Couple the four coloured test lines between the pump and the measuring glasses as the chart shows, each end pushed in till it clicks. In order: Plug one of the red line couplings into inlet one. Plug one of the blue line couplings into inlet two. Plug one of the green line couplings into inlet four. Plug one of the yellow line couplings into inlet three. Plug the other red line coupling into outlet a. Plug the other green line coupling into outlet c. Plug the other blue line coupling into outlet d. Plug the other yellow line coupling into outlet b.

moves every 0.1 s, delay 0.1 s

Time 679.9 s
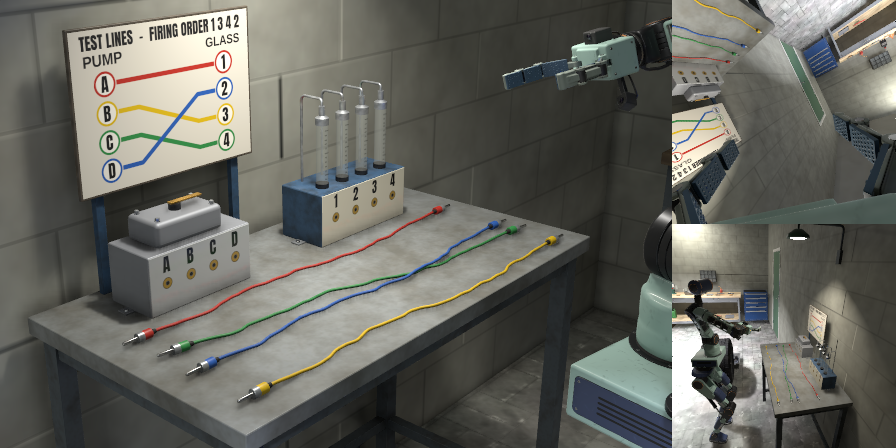C521 R579583627411518458539481410138e662547574

hold
B503499501
B512496504
B524493509
B536490513
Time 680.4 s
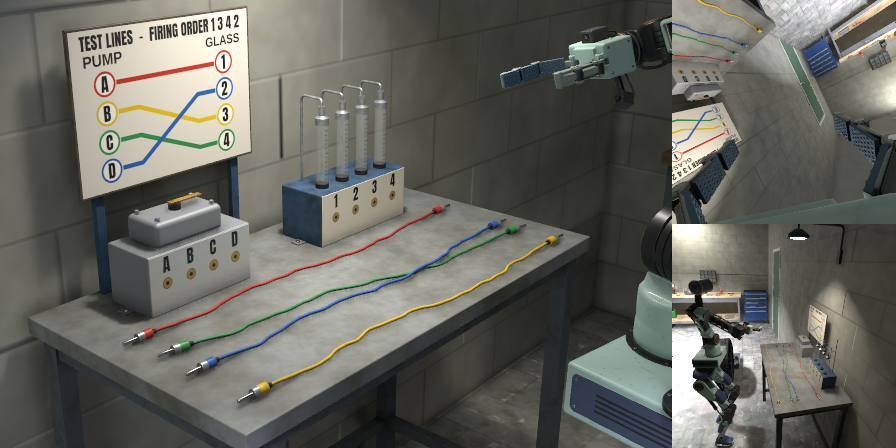C521 R577583629411518457540481410138e661547576

B545487516
B553484518
B558483521
B561482522
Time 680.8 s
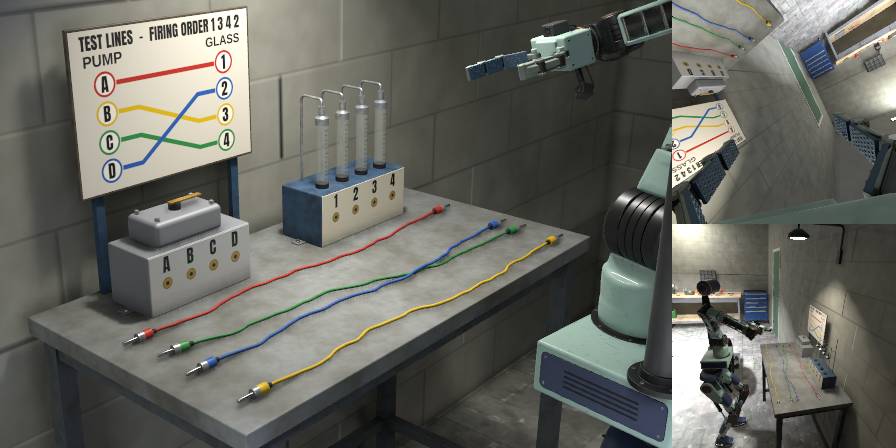C521 R564583646414518453544481412138e652547595

B562482522
B560483521
B556484520
B548486518
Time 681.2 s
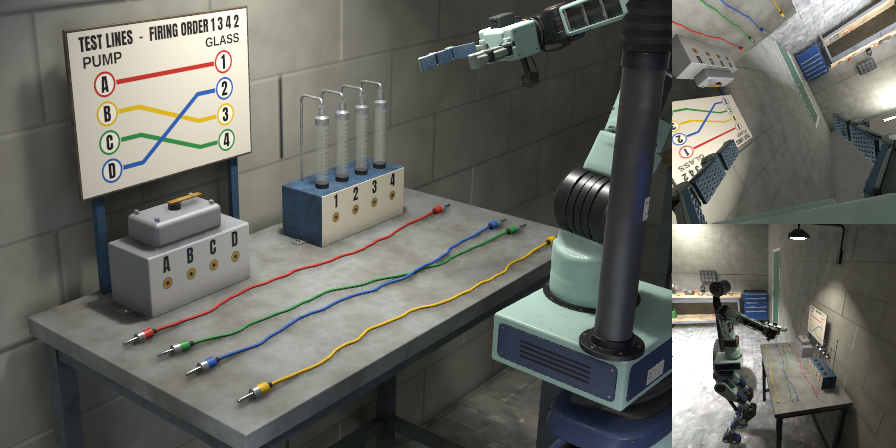C521 R548583665417518447549481415138e637547622

B540488515
B531491511
B519494507
B507498503
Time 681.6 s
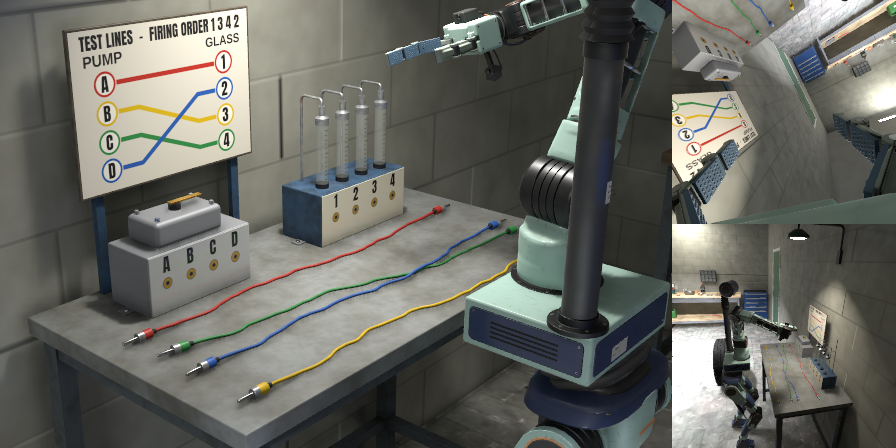C521 R533583680420518443554480418138e625547640

hold
hold
hold
hold
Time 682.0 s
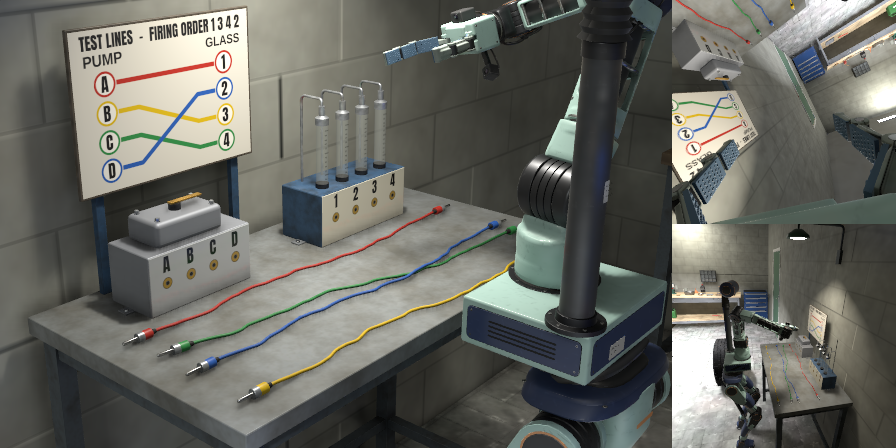C521 R533583680420518443554481418138e624547642

hold
R496509506503499497500
R492520512506498494490
R492531516510497491500
R496539517513496489478
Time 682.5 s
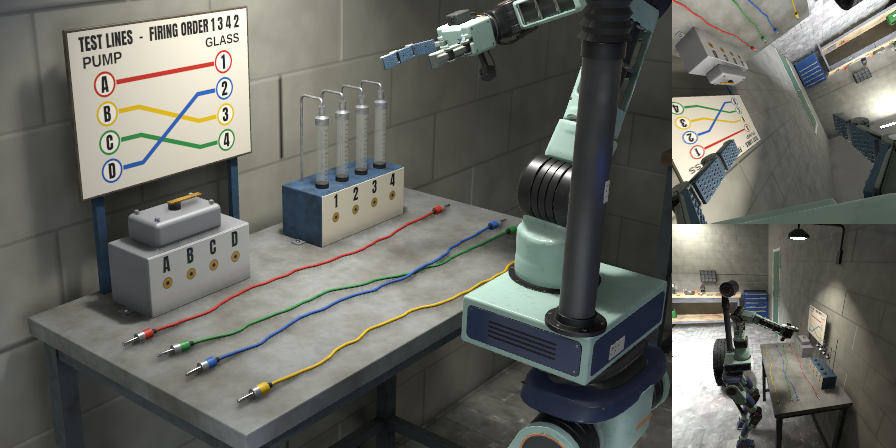C521 R532587682421524443554482418138e623548645

R499542519514496488500
R501544523514496487482e489506517
R502543525515496486500e489507516
R504541527515496487475
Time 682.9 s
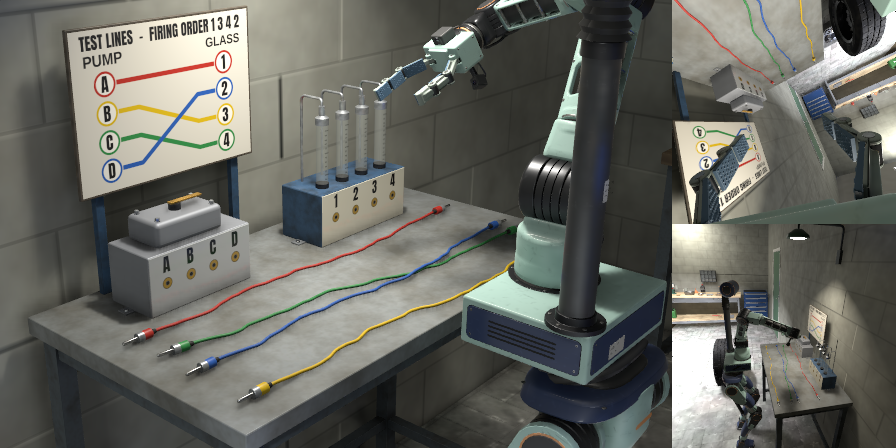C521 R531605691432547445557488419110e618551653

R506540529515496487500
R507539531515496487474
R508538532515496487500
R509536534515496487475
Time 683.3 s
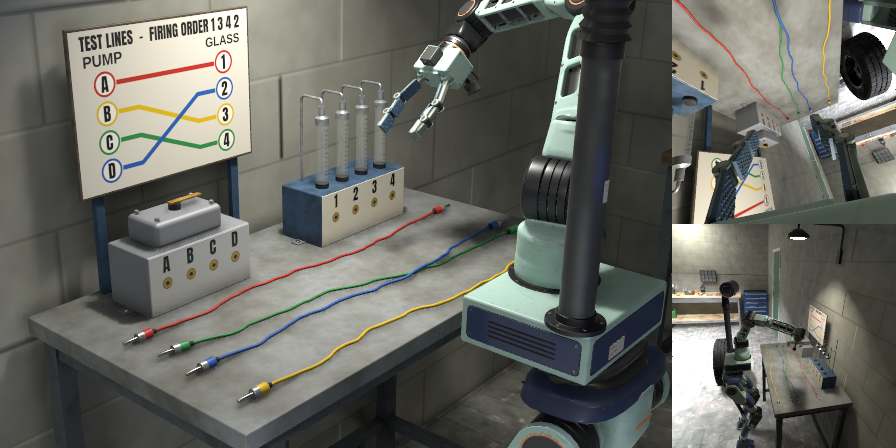C521 R533621702445568452561493421083e612554661

R511535536515496487500
R512534537515496487481e485507512
R512533538515496487500e486507511
R513531539515497487487e484506510
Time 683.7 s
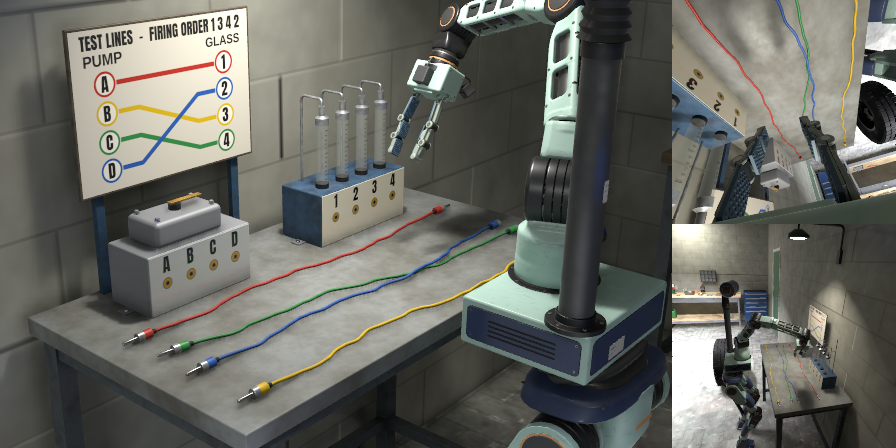C521 R537639719465587467566498425049e604558667

R514529538515496487500e484506508
R515527538516496487496e484506507
R516525540516496487500e484506507
R516523539515496487500e484506507
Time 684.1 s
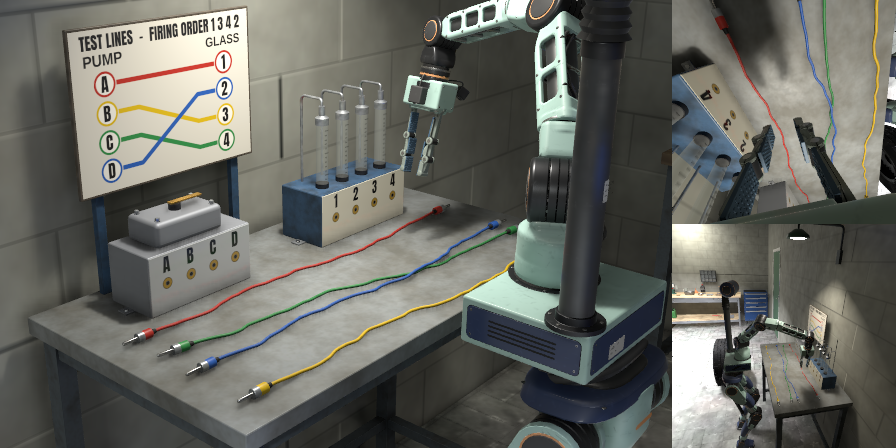C521 R544652736484598485571501429034e597562672

R517521540515496487500e483507507
R518519541515496487500e483507506
R518516540515496487500e484507506
R518514539515496487500e485506505
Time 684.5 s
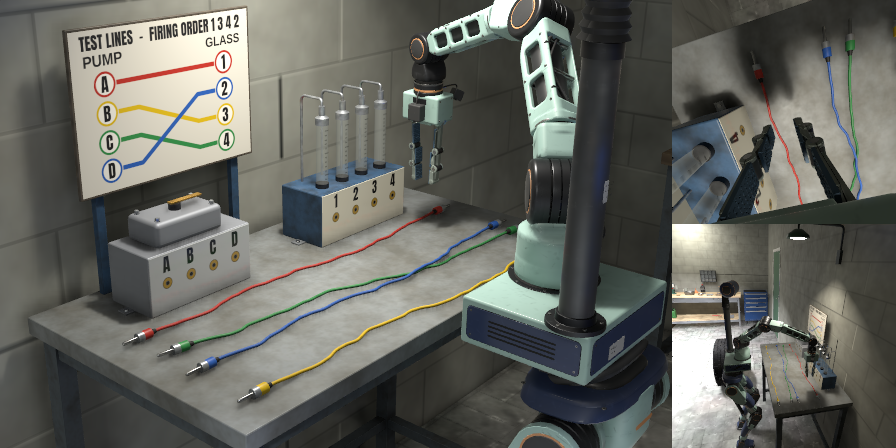C521 R551661753504600506576501435034e590566676

R519513537515496487500e485506504
R517512534514496489500
R511514522509497493500
R505516510505499496500
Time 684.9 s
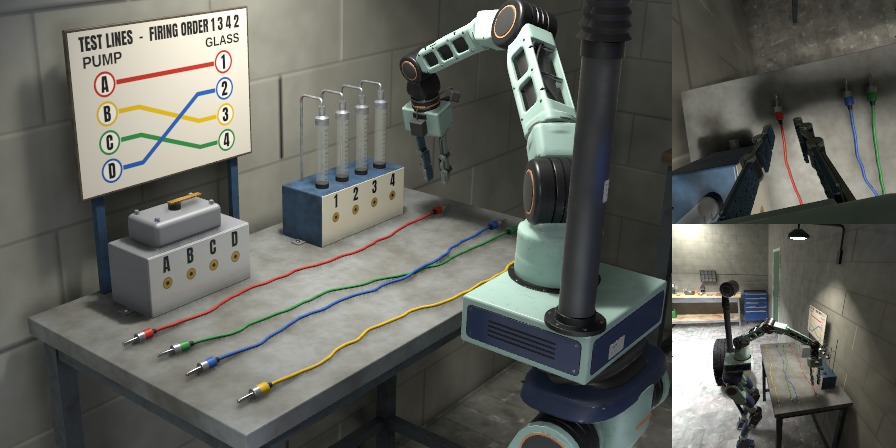C521 R559667769521594527580500440034e584570678

R502511503
hold
hold
R500500499
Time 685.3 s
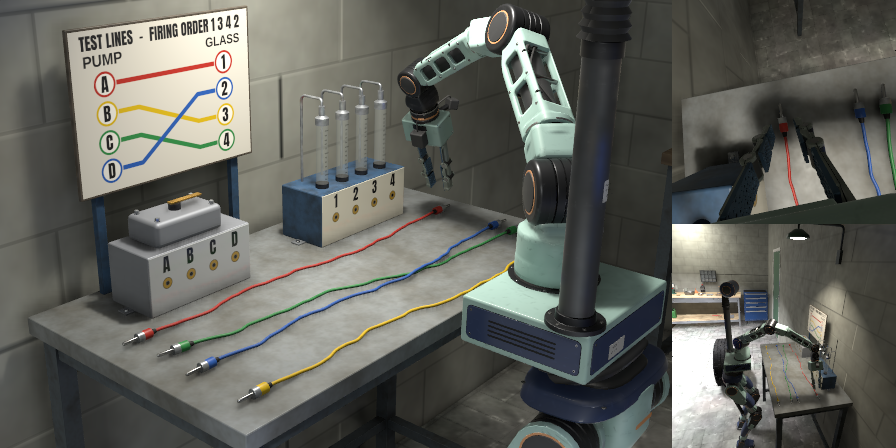C521 R560671772524592531581499441034e582571679

hold
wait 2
R500500499
hold
hold
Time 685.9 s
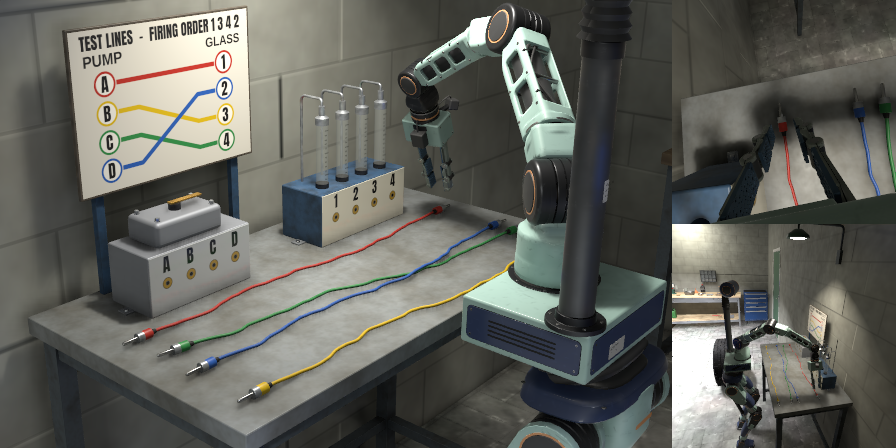C521 R560671772524592531581499441034e582571679

hold
R501510503500502500500
R502522506500504500500
R504533507500505500500
R504534507500505500500
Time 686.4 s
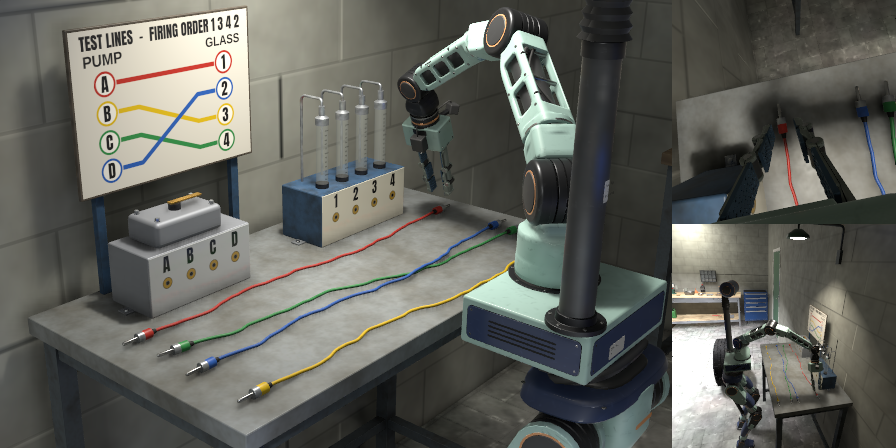C521 R560676773525592530579499438034e581574681

R504528505
R503519504e502513507
R502508502
hold
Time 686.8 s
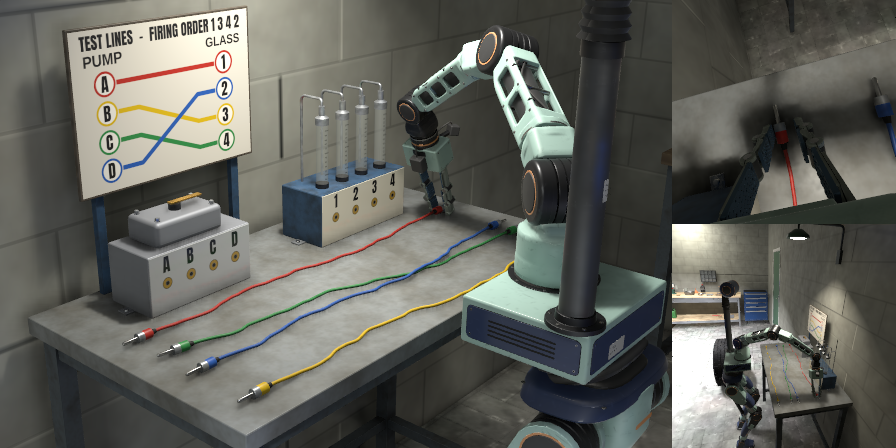C521 R562688775526592529576499435034e579582685

hold
R501503501500500500490
R501503501500500500490
R501503501500500500490
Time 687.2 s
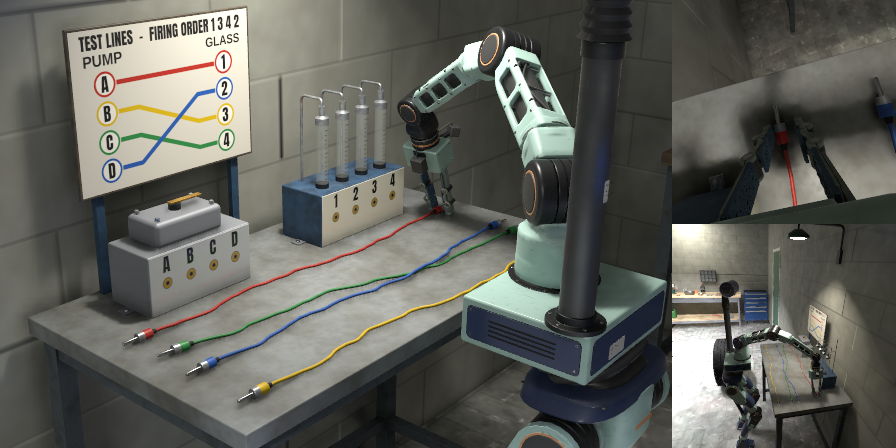C521 R562688775526592529576499435031e580583686

R500503500500500500490
R500503500500500500490
R500502500500500500491
R500502500500500500491
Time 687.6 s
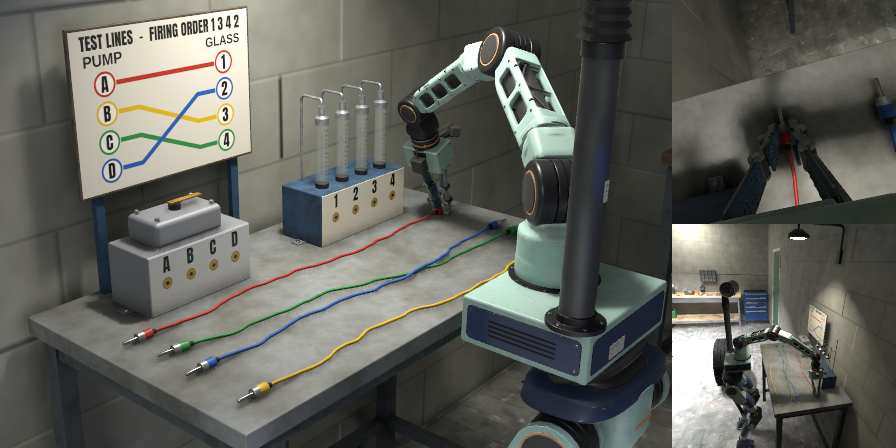C521 R562688775526592529576499435017e580583686

R500502500500500500491
hold
hold
R500490499500498500500
R501478499500496500500
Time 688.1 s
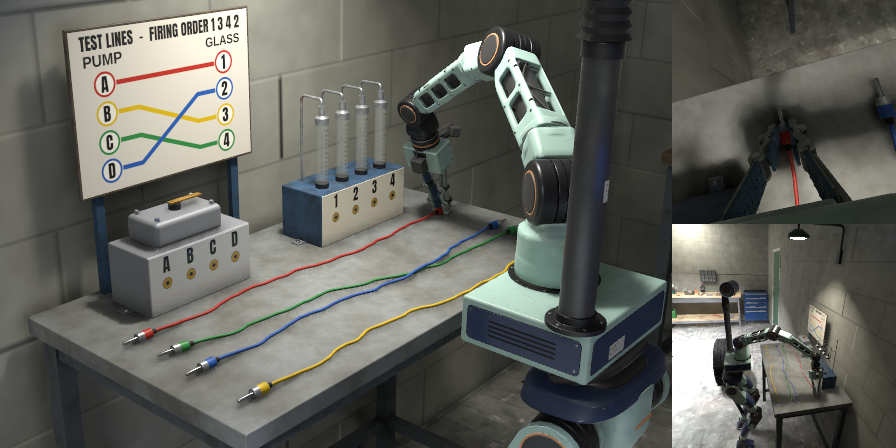C521 R562688775526592529576499435017e580583685

R505472496500490501500
R508475493500484500500
R510478491500482500500
R511480490499482500500
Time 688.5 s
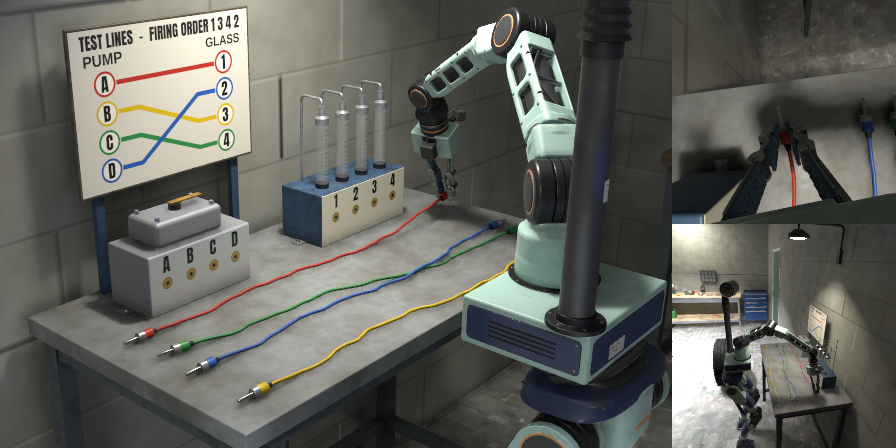C521 R564677773520592534586500449017e585573681

R512483489499481500500
R512485488499481500500
R507486485500482500500e526484483
R501488481500482500500e523485483
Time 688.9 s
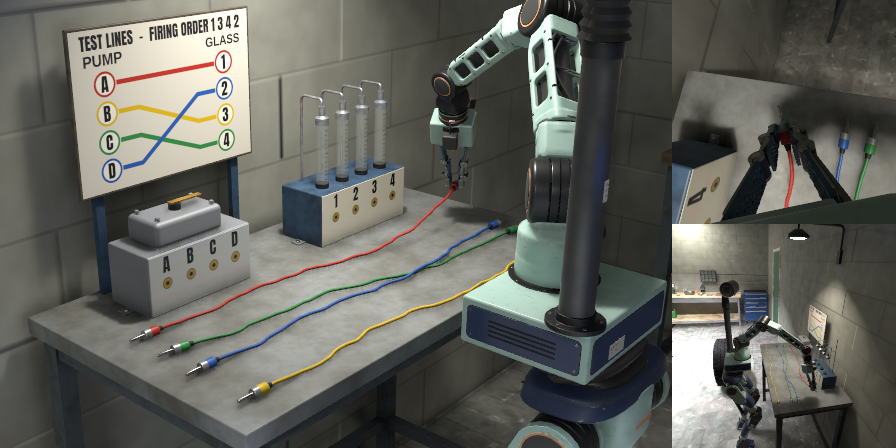C521 R569670768510592538597499475017e595563674

R491491476499482500500
R482492471499481500500
R473495466500482500500
R467497462500482500500
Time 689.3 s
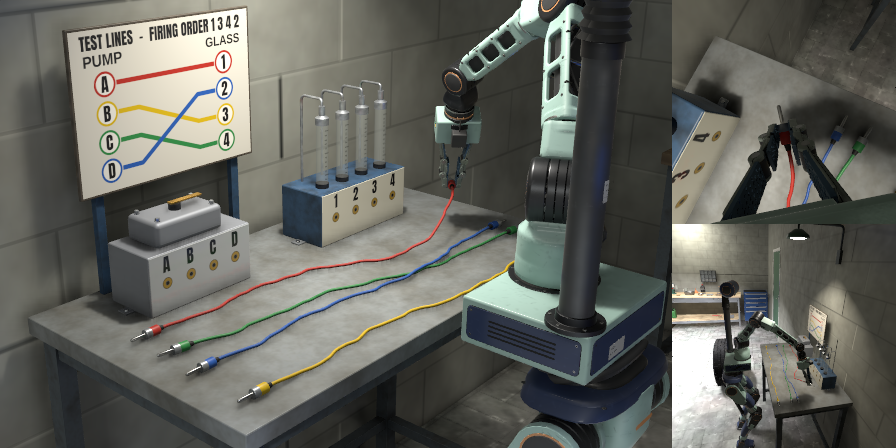C521 R564666757500592539600499503017e602556666

R465499461499483500500e500488486
R464500460499483500500e501490488
R465501460499483500500
R463501460499482500500
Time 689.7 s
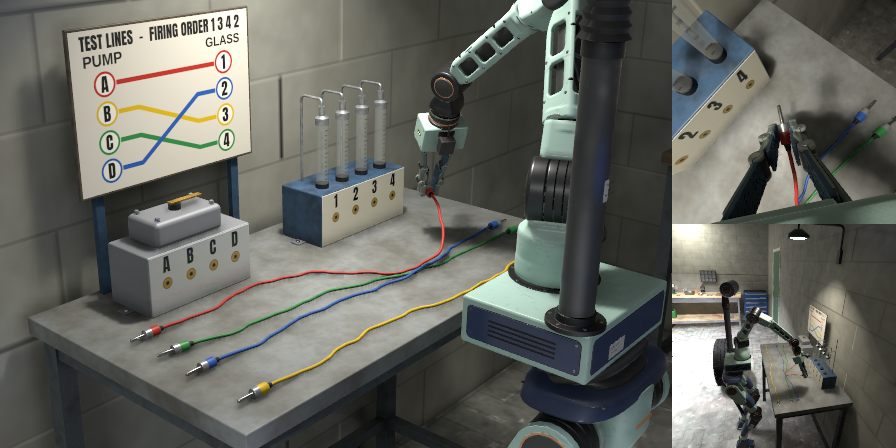C521 R551665742491592538597499525017e602550658

R462501462499482500500
R462502464499483500500
R460504468499483500500e495502503
R458508471499482500500e495507510
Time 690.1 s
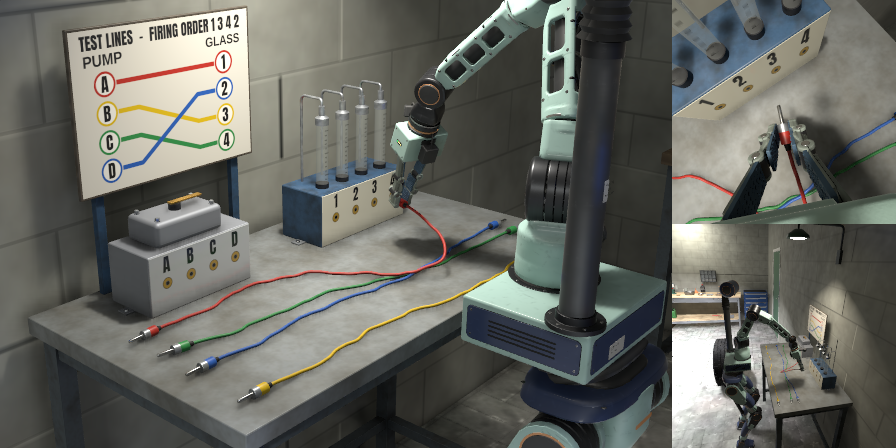C521 R533666724480592534585499553017e599547654

R462513479500482501500e495511517
R467516487500483501500e495515521
R474518496499488501500
R482517503500493500500
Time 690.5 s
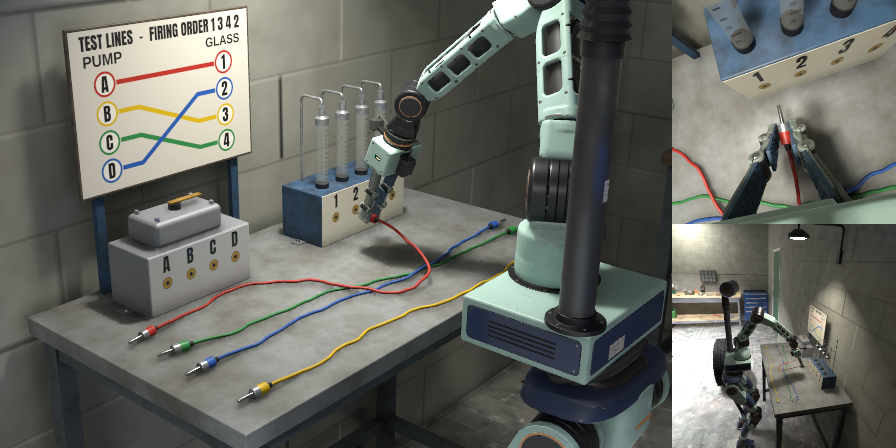C521 R517672716473592527569499573017e596551660

R491510504
hold
hold
hold
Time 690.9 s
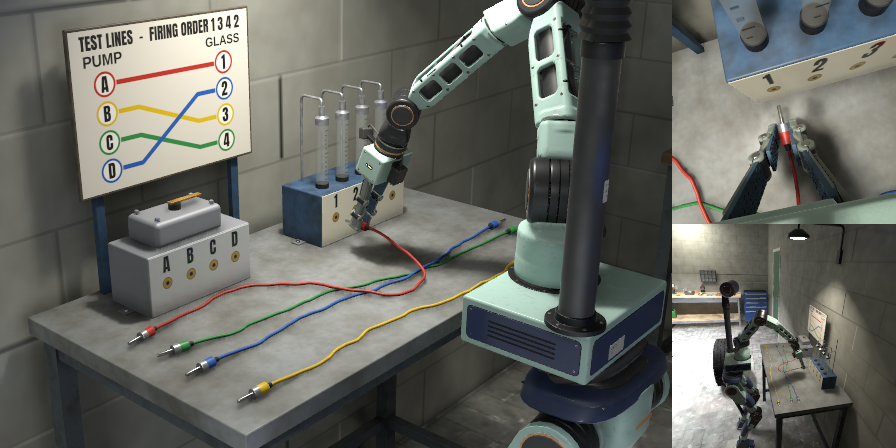C521 R513675717472592526566499575017e593555665

R493499506499500500500
R488498511499499500500
R488499510
R491500507
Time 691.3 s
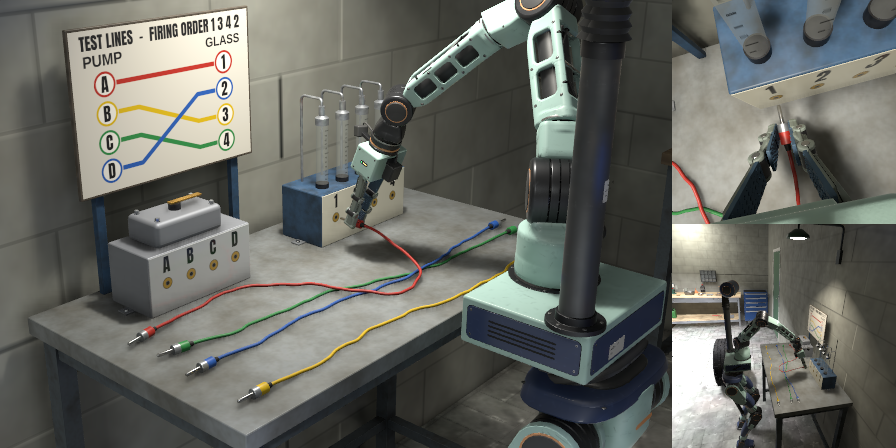C521 R511675719472593525565500576017e593557668

R492499507
R491499508
R491499508
R492498507501500501500
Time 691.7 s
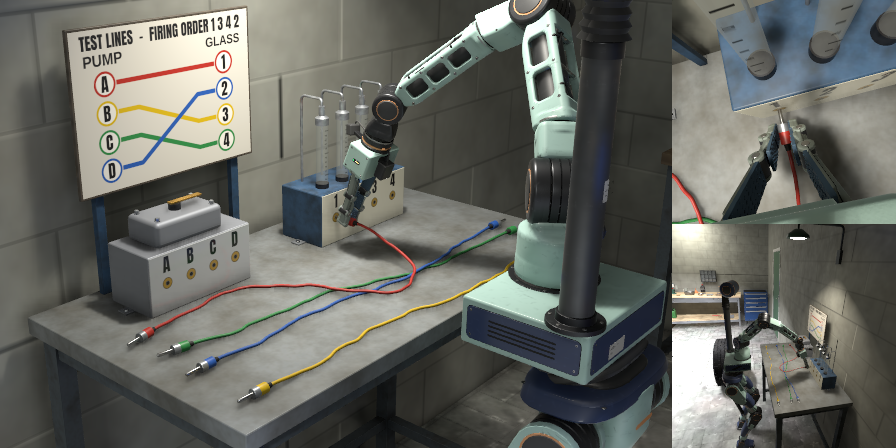C521 R506675723472593525565499576017e590560670

R494498505
hold
hold
hold
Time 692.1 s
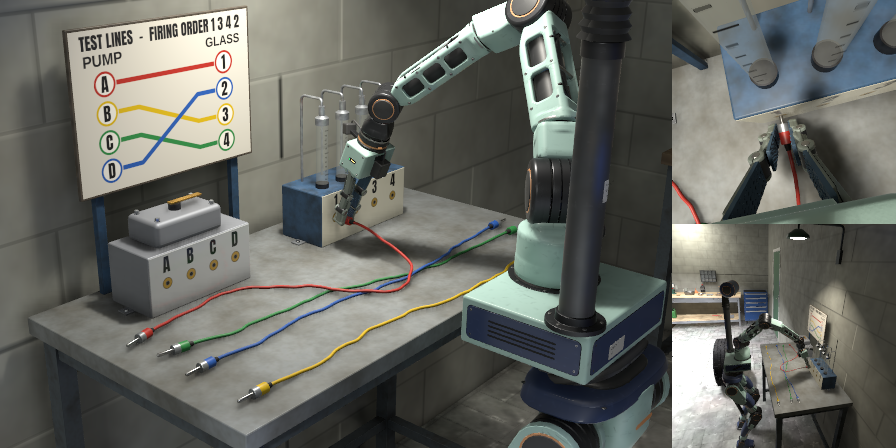C521 R505675724472593525565499576017e589561672

hold
hold
R499498501500500501510
R499498501500500501508
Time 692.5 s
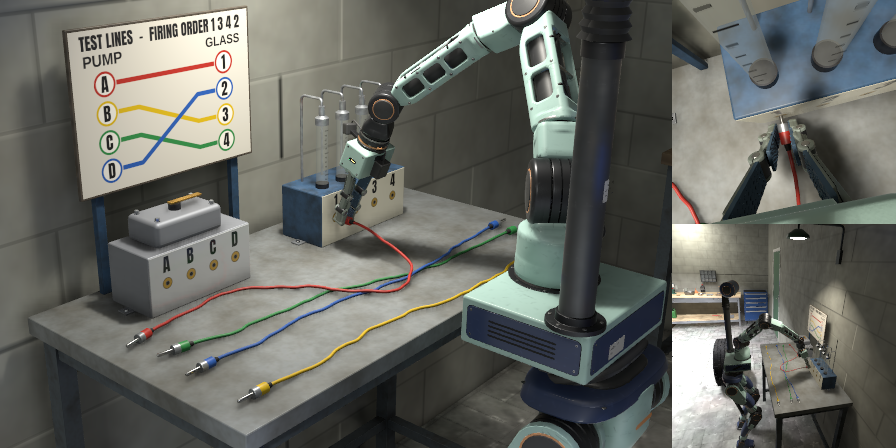C521 R505675724472593525565499576017e589561672

R500499500
R501500499501500500500
hold
hold
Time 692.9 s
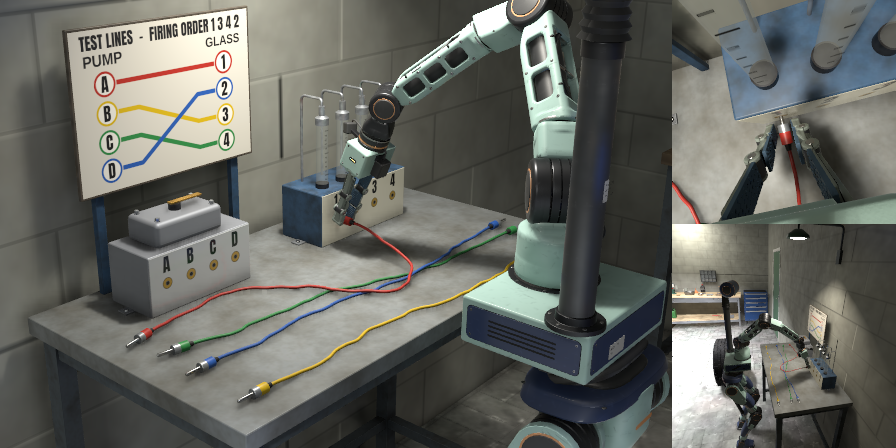C521 R505675724471592526565499576025e589561671

hold
hold
R508501493
R515502487499500499500e510493493
R517501485e511492492
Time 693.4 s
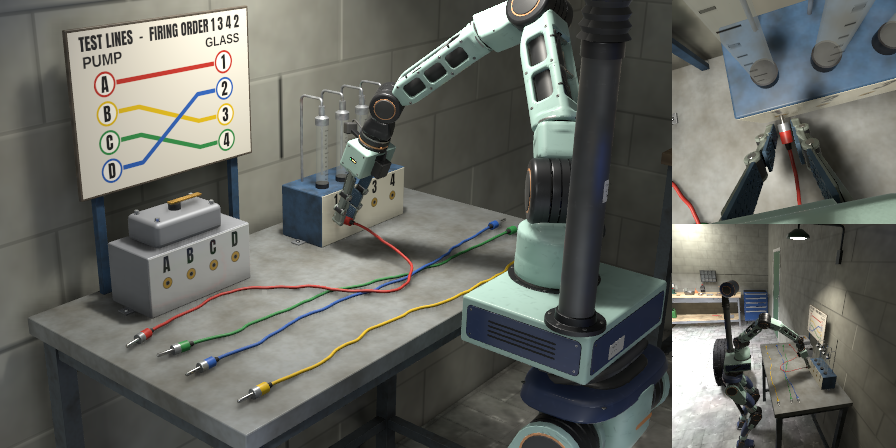C521 R506675723471592526565499576025e590560670

R514501487
R509501492
hold
hold
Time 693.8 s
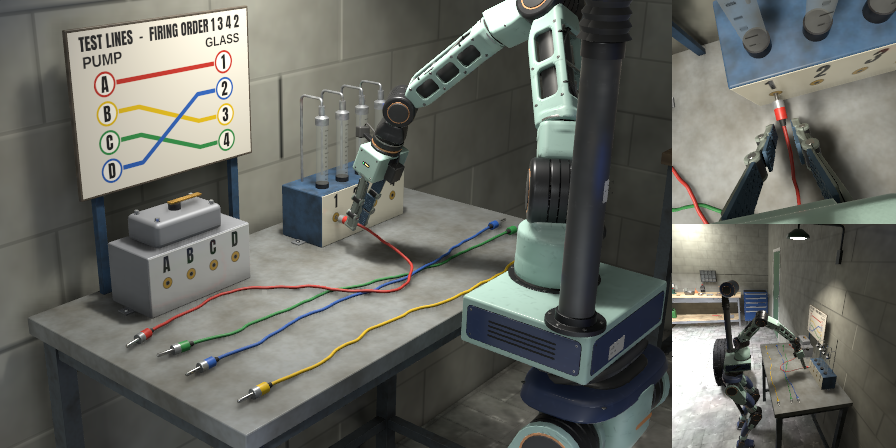C521 R512675718472593525565499576025e593556667

R499500500500500500486
hold
R500500500
hold
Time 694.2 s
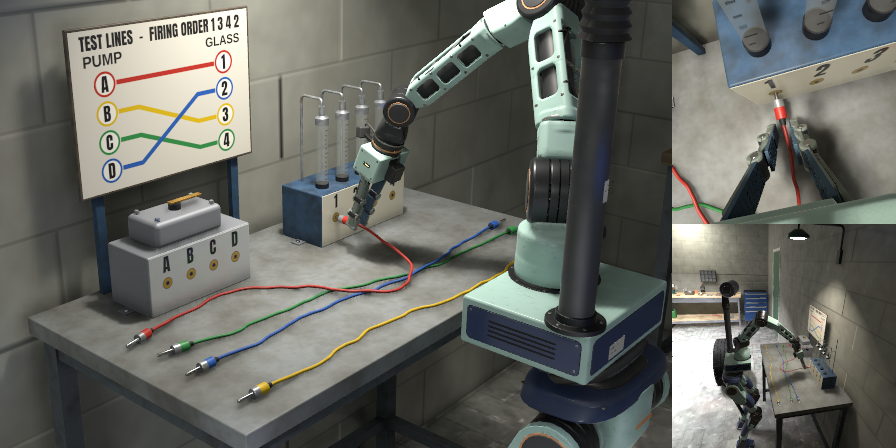C521 R512675718472593525565499576015e593556667

hold
hold
hold
R497500503
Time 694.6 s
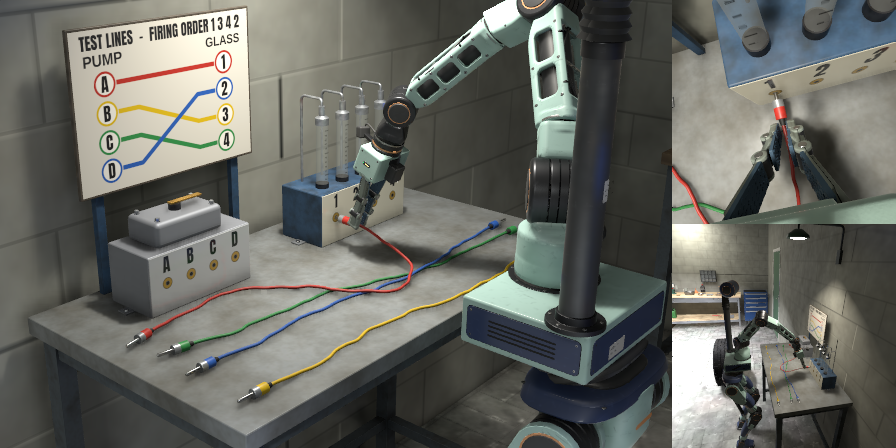C521 R512675718472593525565499576011e593556667

R495499505
R493499506
R491498508
R488497510
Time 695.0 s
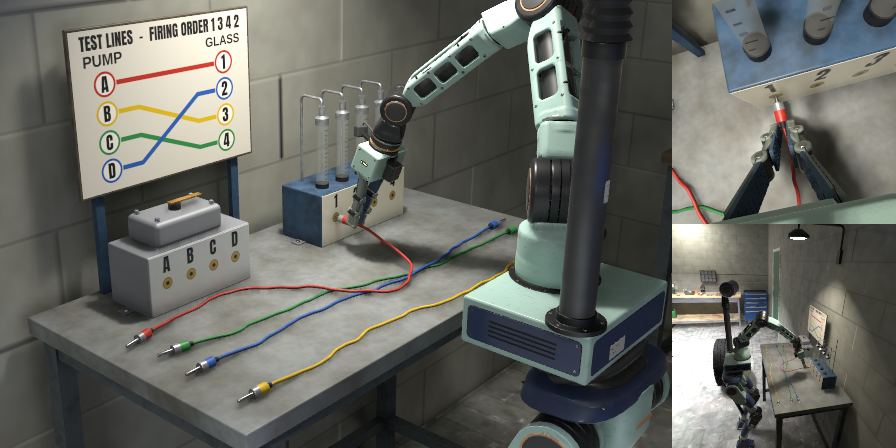C521 R511675719473593524565499576011e592558668

R487497511
R487498510
R491498507
R496500503
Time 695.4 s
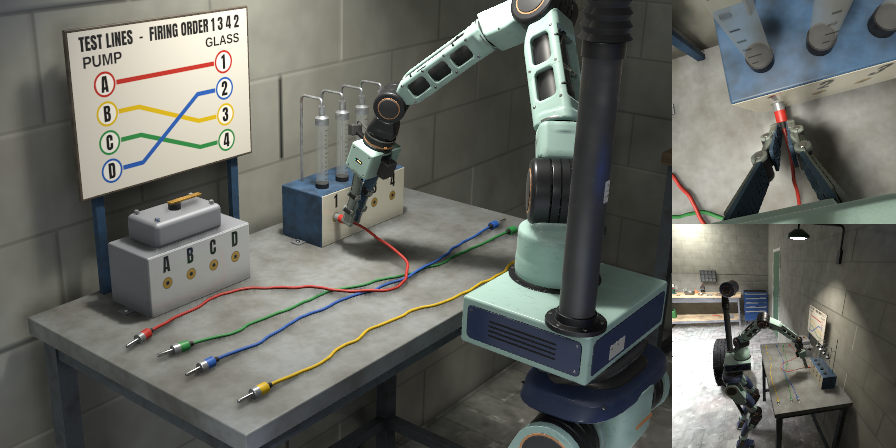C521 R509675721474593524565499576011e591559670

R500501500
R500502499
hold
hold
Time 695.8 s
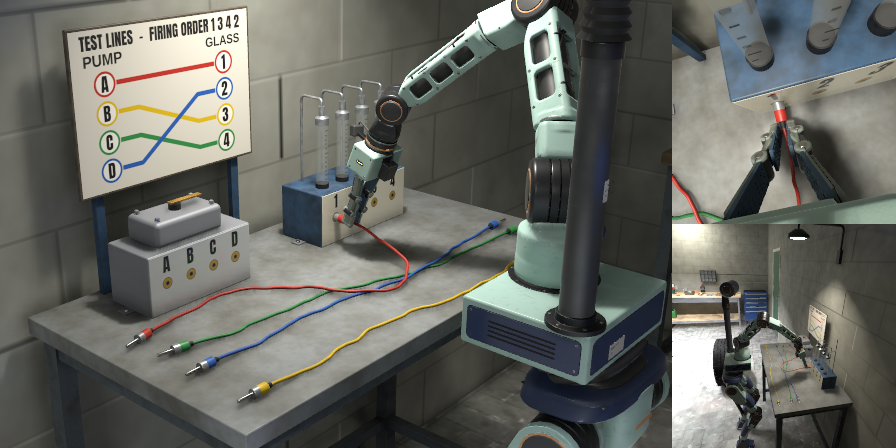C521 R509675721472593525565499576011e591558669

hold
R500500500500500500516
hold
hold
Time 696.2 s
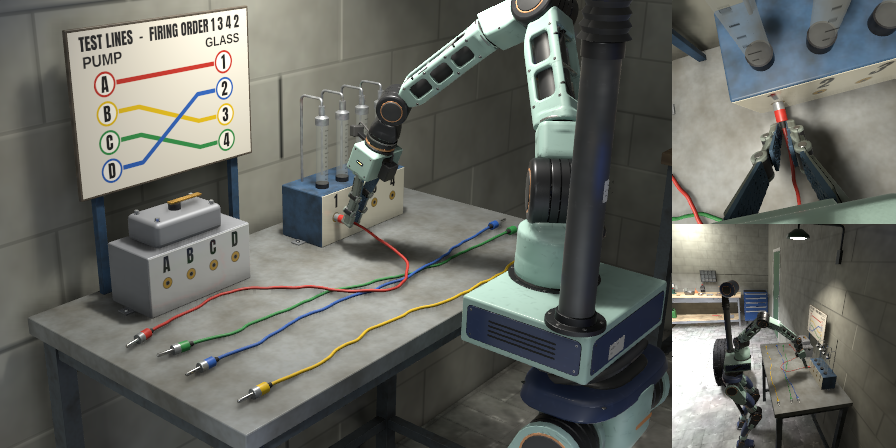C521 R509675721472593525565499576011e591558669

hold
hold
hold
R504495498500500500507
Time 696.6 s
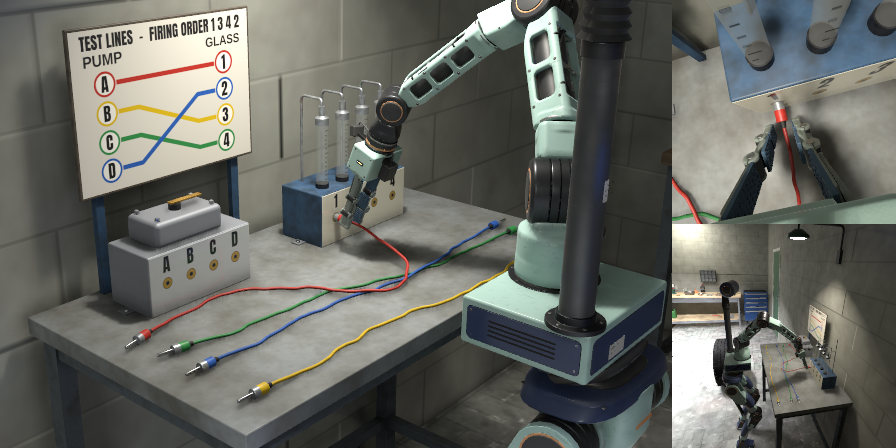C521 R509675721472593525565499576027e591558669

R510485495
R520478495500504500500e517485483
R529477498500511500500e516481477
R533483503499516500500
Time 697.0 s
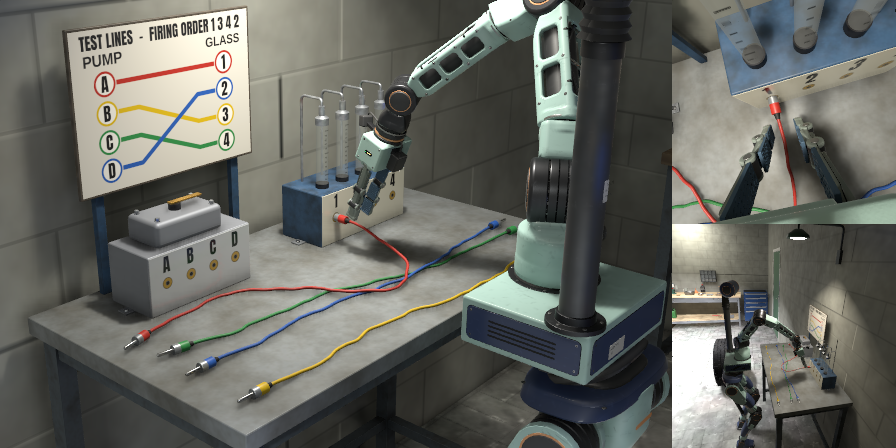C521 R513670719472593526567499574034e595554664

R532490508499519500500
R531497512499519500500
R530500513500519500500
R530501514500519499500
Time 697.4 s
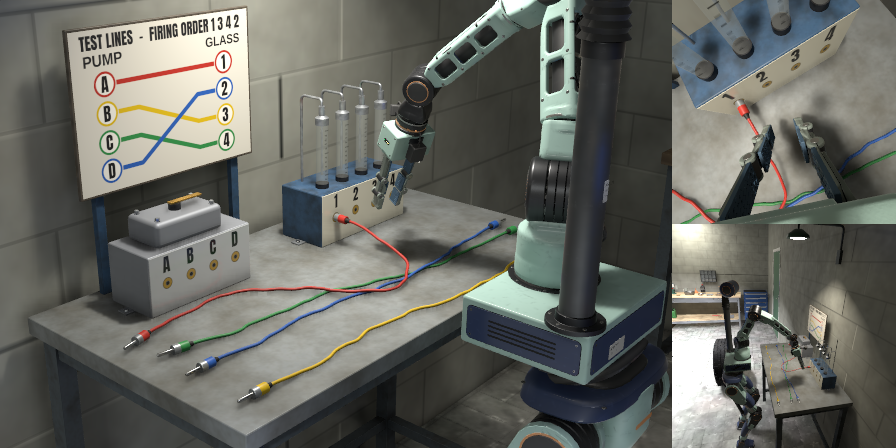C521 R529665723481593532586500551034e597548656

R530500514500519499500
R530501515500519500500
R530500515500519500500e500500499
R530501515499519500500
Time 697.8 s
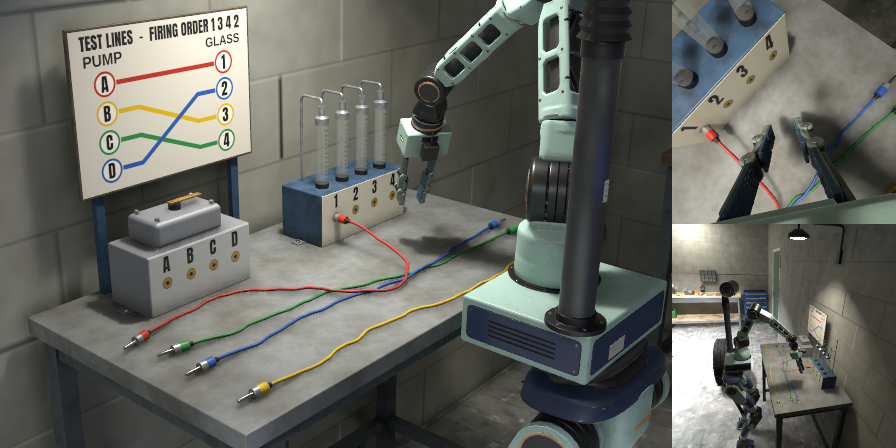C521 R541665728489593536596500528034e595545652

R531501514499519500500
R530501514500519499500
R529501514500519499500
R530501514500519500500
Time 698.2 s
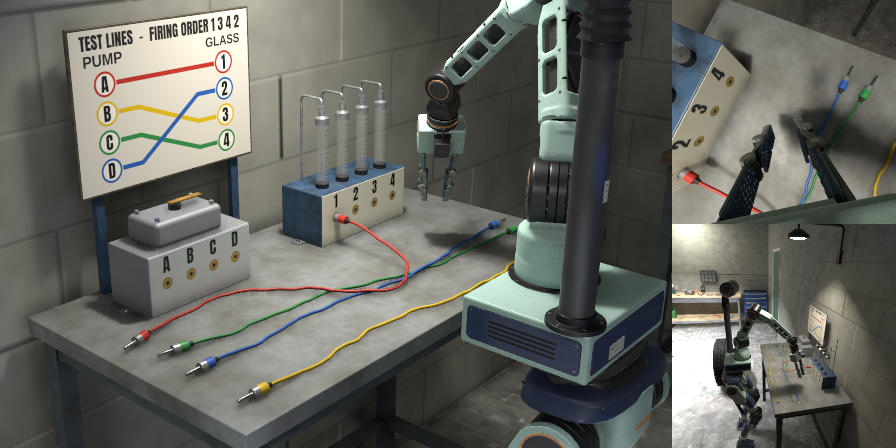C521 R555665735502593537600500496034e595546653

R531501514500519500500
R530501514500519499500
R529501514500519499500
R530503514500519500500e503507510
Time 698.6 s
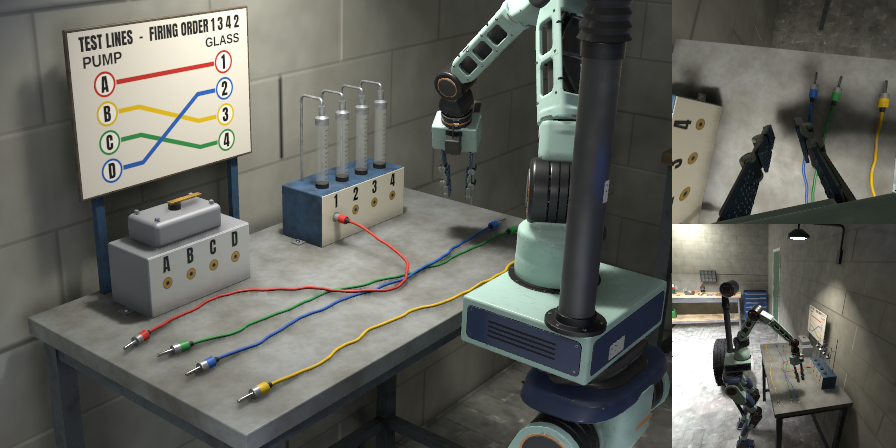C521 R567666741511593535596500471034e595547655

R530505513500519500500e504509512
R531509513500519500500e502510514
R529514513500517500500e501512516
R526517511500513499500e502513515
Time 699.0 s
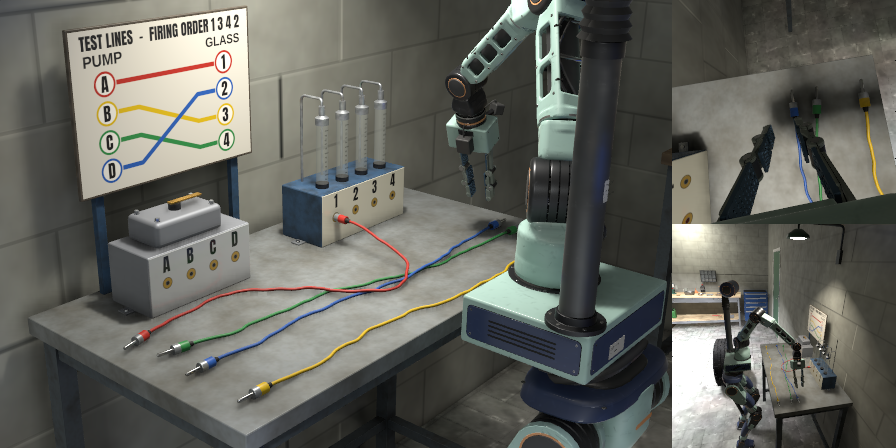C521 R582669747521593529581500442034e596551661

R520516508501508499500
R511511505
hold
hold
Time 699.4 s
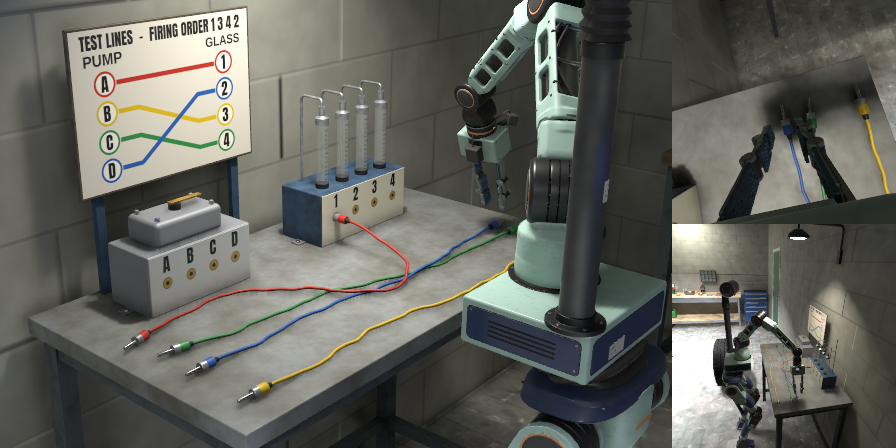C521 R589674750525593527575500434034e597556666

hold
R500500500
R501505500
R501513499
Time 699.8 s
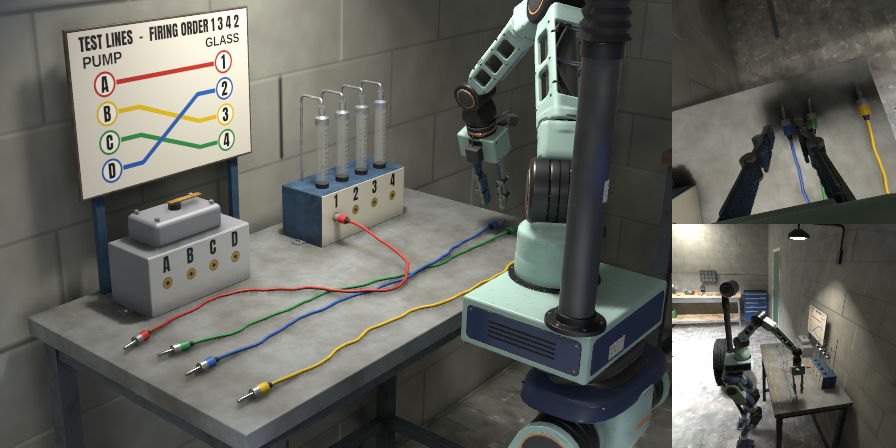C521 R589675750525593528575500434034e597556666

R501520499
R501526500500501500500
R501525500
R501519500
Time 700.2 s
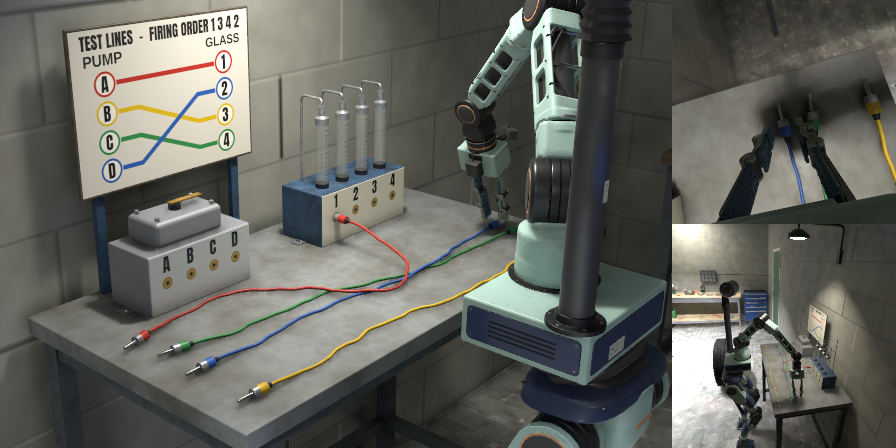C521 R590684750525593527575499433034e595559669

R500510500
R500504500
R500502500500500500490
R500502500500500500466
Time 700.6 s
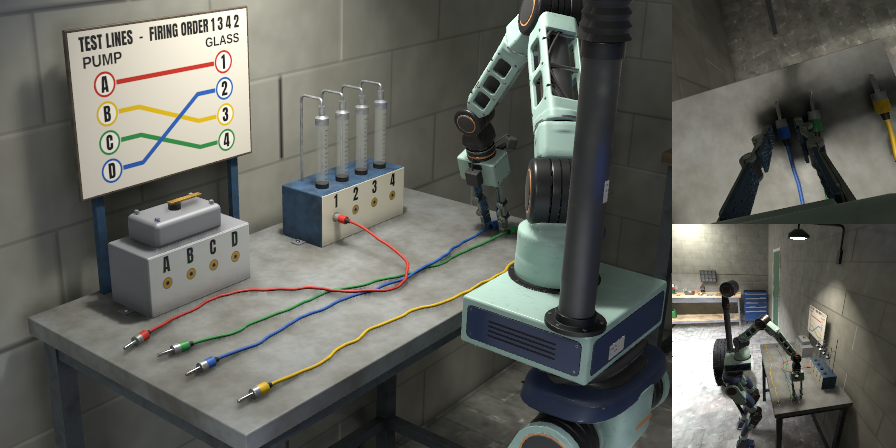C521 R590688750525593527575499433034e594561672

hold
hold
hold
hold
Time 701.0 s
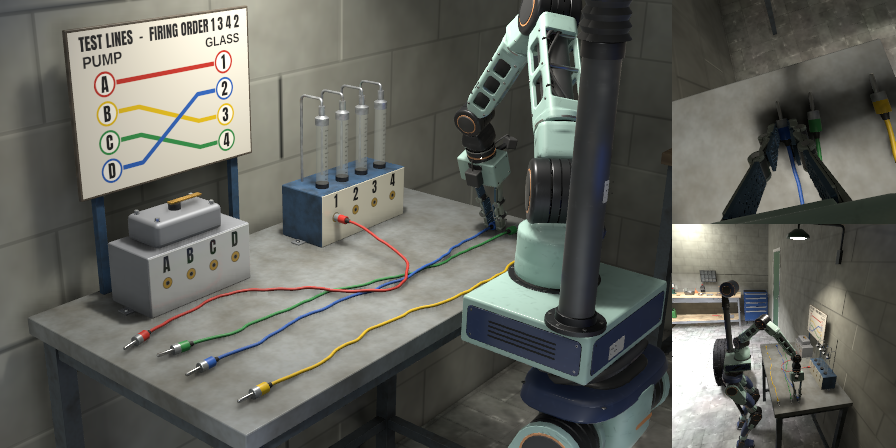C521 R590688750525593527575499433017e594561672

hold
hold
R499489501500498501500
R499477501500496501500e511489489
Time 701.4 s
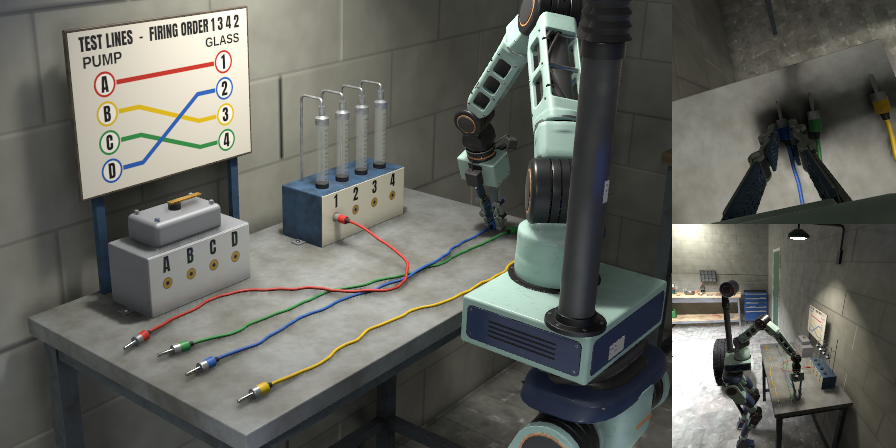C521 R590688750525593527575499433017e594561672

R499472501500490500500
R497475503500484500500
R495479505499482500500
R494481505499482500500
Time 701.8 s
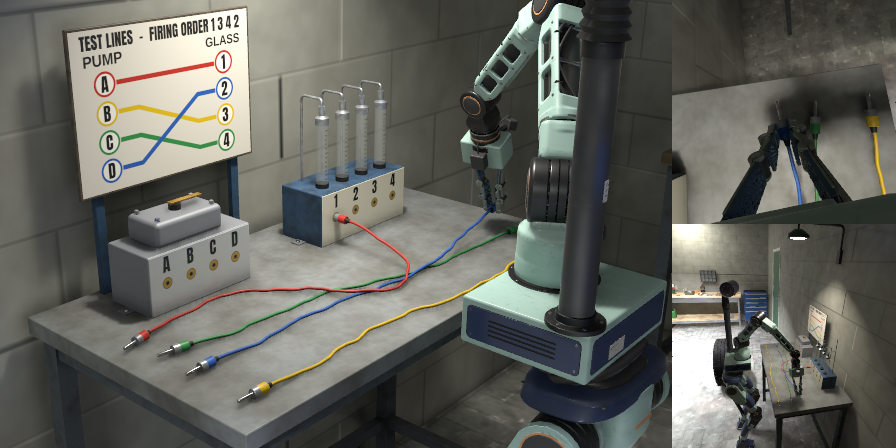C521 R589677751519593531585500448017e599556666

R493482506500481500500
R492485506501481500500
R489487504500481500500
R486488500500482500500
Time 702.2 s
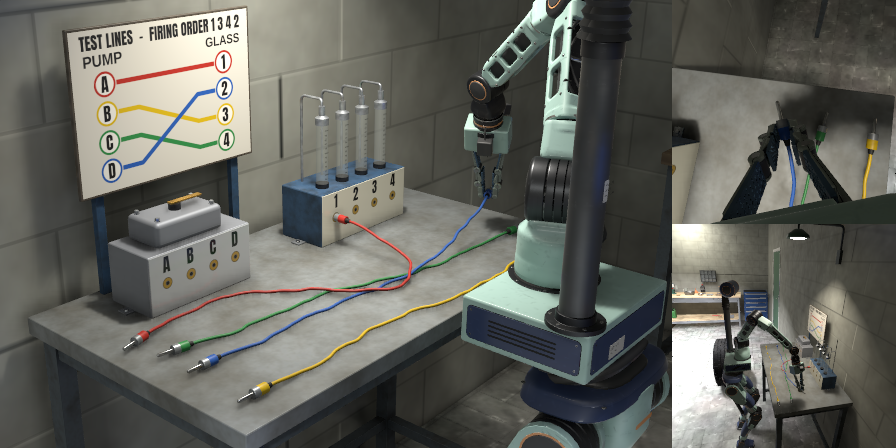C521 R585670753510593535596499474017e604553662

R480490494500482500500e512497492
R476492488500482500500
R470495482500481500500
R465497477500481500500
